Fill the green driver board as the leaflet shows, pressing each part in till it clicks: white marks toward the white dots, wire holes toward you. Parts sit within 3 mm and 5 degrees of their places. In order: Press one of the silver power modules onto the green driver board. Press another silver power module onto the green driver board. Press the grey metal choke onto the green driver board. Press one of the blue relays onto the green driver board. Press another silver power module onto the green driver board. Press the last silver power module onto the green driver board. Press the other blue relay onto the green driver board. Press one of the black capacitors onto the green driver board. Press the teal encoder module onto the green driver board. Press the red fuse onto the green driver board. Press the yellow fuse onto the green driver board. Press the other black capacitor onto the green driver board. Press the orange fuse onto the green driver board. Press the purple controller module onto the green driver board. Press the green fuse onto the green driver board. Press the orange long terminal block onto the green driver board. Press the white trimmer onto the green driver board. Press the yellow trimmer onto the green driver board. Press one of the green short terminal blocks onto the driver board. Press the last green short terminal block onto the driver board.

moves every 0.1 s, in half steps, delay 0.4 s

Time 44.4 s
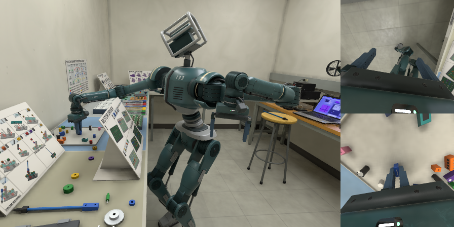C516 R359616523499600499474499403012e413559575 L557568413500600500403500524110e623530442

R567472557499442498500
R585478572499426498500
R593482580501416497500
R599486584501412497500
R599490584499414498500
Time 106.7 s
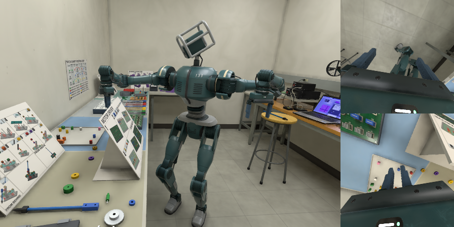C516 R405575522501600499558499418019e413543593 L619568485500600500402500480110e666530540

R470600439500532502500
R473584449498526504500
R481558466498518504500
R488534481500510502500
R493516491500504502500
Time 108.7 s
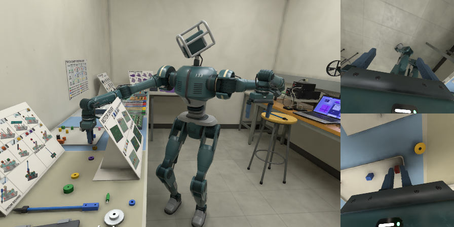C516 R390617492500600499507499400019e423556559 L619568485500600500402500480110e666530540

hold
hold
hold
hold
R500488500
R502476502500498500500
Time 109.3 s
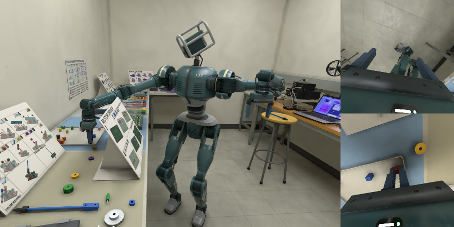C516 R390617492500600499507499400011e424556559 L619568485500600500402500480110e666530540

R505472509500494500500
R508472521500490500500
R514456542500482500500
R522436559500474498500
R529420573500468498500
R534412584500464498500
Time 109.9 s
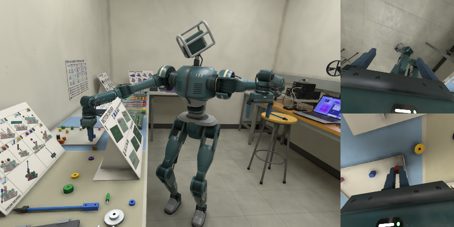C516 R391612493499600499510499400011e422555561 L619568485500600500402500480110e666530540

R537416592502458498500
R539428596502456498500
R541454609502452498500
R544484619500448498500
R546510621500446498500
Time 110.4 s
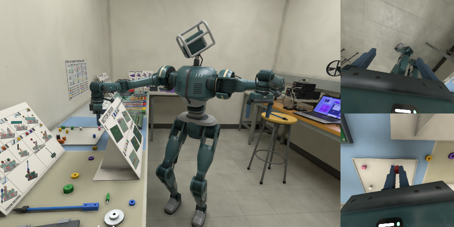C516 R398593511499600498536499407011e415550582 L619568485500600500402500480110e666530540

R546524619500446498500
R546530619502446498500
R546532619502446498500
R548532619500446498500e568412605
R548532619500446498500
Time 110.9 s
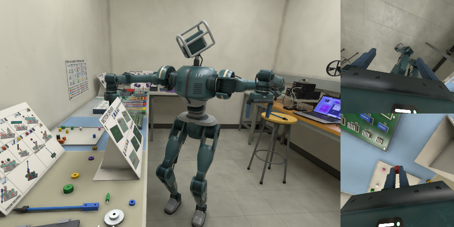C516 R409586538498600498571500429011e416541612 L619568485500600500402500480110e666530540

R547534617500448500500
R543538613500450500500
R537544596500458500500e568446541
R529546573500468500500e542470520
R518538544502478498500e515486508
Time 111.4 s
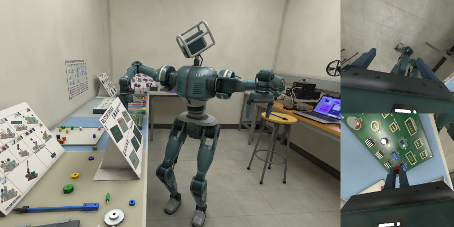C516 R423595572499600499597501477011e432519641 L619568485500600500402500480110e666530540

R510524525502488498500
R503512510
R500506504
hold
hold
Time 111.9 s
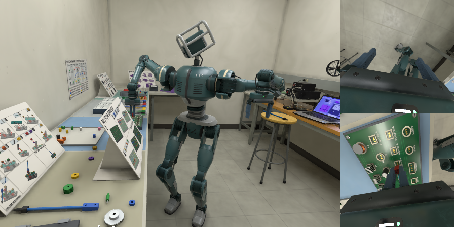C516 R431606592499600499600501508011e447506650 L619568485500600500402500480110e666530540

hold
R500508498500498500500
R500516498
R500518498
R500516500
R500512500
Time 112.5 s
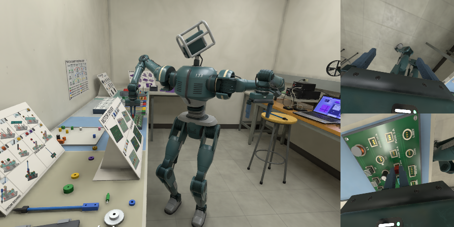C516 R431608593499600499600501509011e446506650 L619568485500600500402500480110e666530540

R500508500
R500508500
R500510500
R500510500500500500500
hold
